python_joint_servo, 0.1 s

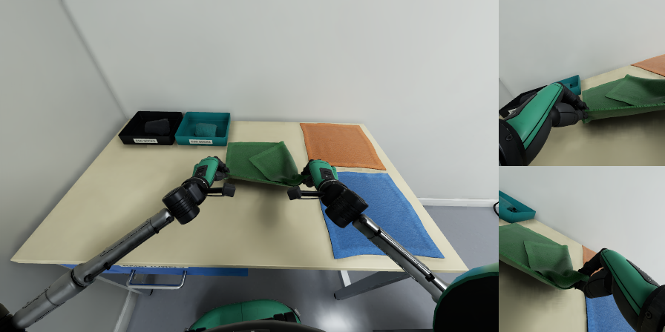R joints -11 41 -12 132 -14 -56 64, 461 -246 877, 46 2 -89, 86 -26 44, 0, tips 14 38 125, 22 52 126, 6 51 126, -13 48 122, -27 49 109. L joints 27 34 -53 115 -10 -49 76, 508 9 878, 40 -39 -83, -90 0 -43, 0, tips 15 -46 125, 23 -54 127, 2 -49 126, -12 -47 121, -28 -49 109. Torso joints 275. Base. Head -8 42. Camera 122 -12 1328, 67 -10 -73, -14 -99 1
right.servo_j([-0.199, 0.715, -0.218, 2.299, -0.250, -0.978, 1.116])
right.gripper.move(0.000)
right.move_thumb(0.014, 0.038, 0.125)
right.move_index(0.022, 0.052, 0.126)
right.move_middle(0.006, 0.051, 0.126)
right.move_ring(-0.013, 0.048, 0.122)
right.move_little(-0.027, 0.049, 0.109)
left.servo_j([0.474, 0.602, -0.926, 2.004, -0.173, -0.850, 1.334])
left.gripper.move(0.000)
left.move_thumb(0.015, -0.046, 0.125)
left.move_index(0.023, -0.054, 0.127)
left.move_middle(0.002, -0.049, 0.126)
left.move_ring(-0.012, -0.047, 0.121)
left.move_little(-0.028, -0.049, 0.109)
torso.move(0.275)
base.move(0.000, 0.000, 0.000)
head.move(-0.138, 0.732)

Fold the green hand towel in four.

right.servo_j([-0.268, 0.717, -0.213, 2.332, -0.280, -0.970, 1.134])
right.move_thumb(0.021, 0.080, 0.101)
right.move_index(0.018, 0.025, 0.112)
right.move_middle(0.005, 0.038, 0.118)
right.move_ring(-0.013, 0.047, 0.122)
right.move_little(-0.027, 0.048, 0.109)
left.servo_j([0.425, 0.635, -0.930, 2.040, -0.194, -0.846, 1.341])
left.move_thumb(0.021, -0.088, 0.099)
left.move_index(0.018, -0.026, 0.112)
left.move_middle(0.006, -0.035, 0.118)
left.move_little(-0.028, -0.048, 0.109)
